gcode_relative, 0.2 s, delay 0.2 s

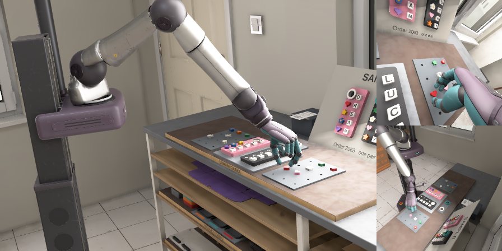R 619 -191 53, 0 0 -100, 86 -51 0, 22, tips 14 28 125, 24 65 126, 7 65 126, -10 40 66, -22 39 60. Base. Camera 145 -1604 639, 12 95 -29, 98 -16 -10

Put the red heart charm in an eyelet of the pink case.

G91 G1 X0.4 Y0.9 Z0.4 A0.0 B0.0 C0.0 S21.9
